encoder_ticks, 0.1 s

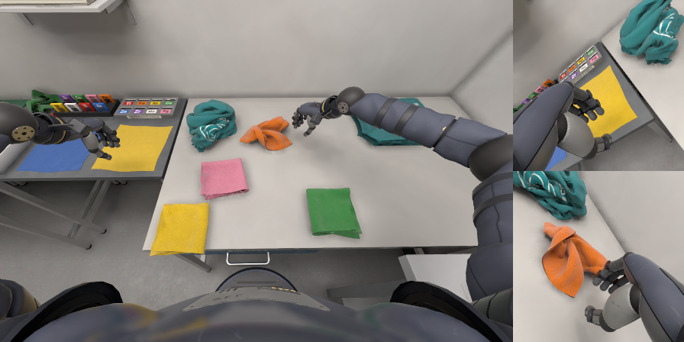R joints 76 44 -89 84 76 -38 7, 649 -170 929, 7 5 -100, 80 59 9, 33, tips 15 23 124, 21 71 125, 4 71 125, -12 72 122, -27 74 109. L joints 63 90 -68 114 69 -52 32, 485 431 1002, 0 0 -100, -100 0 0, 31, tips 15 -24 124, 21 -70 125, 4 -70 125, -12 -71 121, -28 -73 109. Torso joints 728. Base. Head 0 56. Camera 122 1 1427, 56 0 -83, 0 -100 0
2914,2545,1037,3001,2911,1610,2130,33,15,23,124,21,71,125,4,71,125,-12,72,122,-27,74,109,2762,3070,1269,3347,2835,1458,2410,31,15,-24,124,21,-70,125,4,-70,125,-12,-71,121,-28,-73,109,728,0,0,2048,2047,2684

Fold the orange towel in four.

2886,2486,1035,2951,2880,1638,2145,33,15,23,124,21,71,126,4,70,125,-12,72,122,-27,74,109,2762,3070,1269,3347,2835,1458,2410,31,15,-24,124,21,-71,125,4,-70,125,-12,-71,121,-28,-73,109,728,0,0,2048,2047,2684
